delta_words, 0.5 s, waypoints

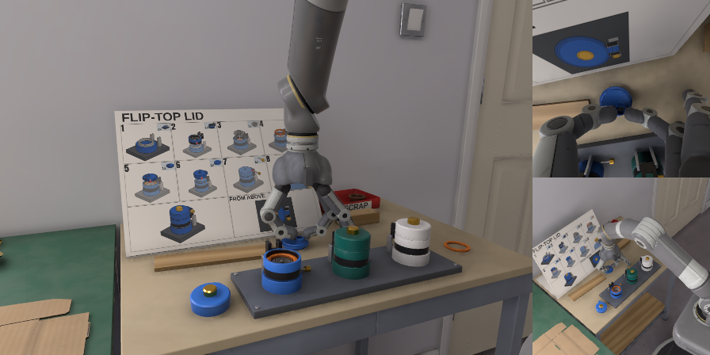R 68 280 692, 0 100 0, 99 0 11, 10, tips 0 -18 158, 30 105 171, 0 15 160, -30 105 171. Base. Camera 303, 0 22 97, 100 0 0

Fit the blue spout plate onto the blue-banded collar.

R up 34 near 3 tipaway 0 close 10t500508496i500491504m500489494r500493504 B500500500
